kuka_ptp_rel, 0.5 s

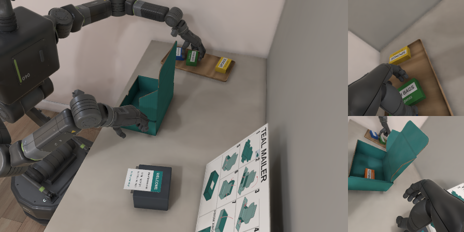R joints 78 25 -40 83 79 -82 -21, 590 -67 961, 7 15 -99, 41 90 17, 45, tips 15 17 124, 21 77 126, 4 76 125, -13 77 122, -28 80 109. L joints 69 81 -60 81 73 -56 21, 527 589 841, 0 0 -100, -95 -31 0, 68, tips 15 -5 124, 23 -88 125, 6 -88 125, -10 -40 66, -21 -39 60. Torso joints 190. Base. Camera 978 -587 1674, -29 64 -71, 89 45 4

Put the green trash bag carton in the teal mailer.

R: PTP_REL {A1 0.21, A2 0.00, A3 0.05, A4 0.09, A5 0.04, A6 -0.13, A7 0.14}
L: PTP_REL {A1 2.75, A2 0.10, A3 -6.08, A4 -0.45, A5 0.51, A6 3.31, A7 0.78}
L: GRIP(67.5)
SET_torso({t1 -1.2})
